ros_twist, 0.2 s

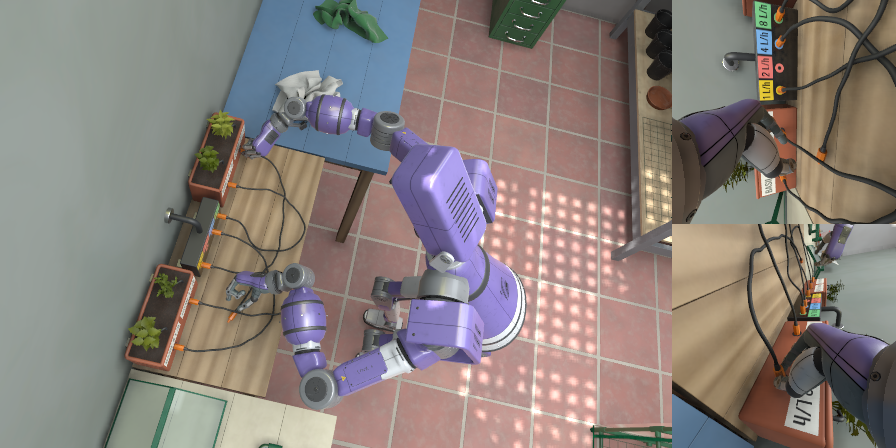R 688 -328 55, 74 1 -67, -1 100 1, 2, tips 16 35 123, 16 59 125, 7 45 62, -10 43 56. L 579 168 80, 36 67 -65, -88 47 0, 15, tips 15 -26 124, 16 -68 125, 6 -44 74, -10 -40 66. Base. Camera 417 487 1541, -4 -39 -92, -97 -21 13

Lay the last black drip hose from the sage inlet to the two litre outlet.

right_twist: {linear: {x: 0.000, y: 0.000, z: 0.000}, angular: {x: 0.00, y: 0.00, z: 0.00}}
right_gripper: {position: 0.000}
right_thumb: {thumb_x: 0.000, thumb_y: 0.000, thumb_z: 0.000}
right_index: {index_x: 0.000, index_y: 0.000, index_z: 0.000}
right_middle: {middle_x: 0.000, middle_y: 0.000, middle_z: 0.000}
right_ring: {ring_x: 0.000, ring_y: 0.000, ring_z: 0.000}
left_twist: {linear: {x: -0.018, y: 0.033, z: -0.003}, angular: {x: 0.02, y: -0.02, z: 0.25}}
left_gripper: {position: 0.015}
left_thumb: {thumb_x: 0.000, thumb_y: 0.000, thumb_z: 0.000}
left_index: {index_x: 0.000, index_y: 0.000, index_z: 0.000}
left_middle: {middle_x: 0.000, middle_y: 0.000, middle_z: 0.000}
left_ring: {ring_x: 0.000, ring_y: 0.000, ring_z: 0.000}
cmd_vel: {linear: {x: 0.000, y: 0.000}, angular: {z: 0.00}}
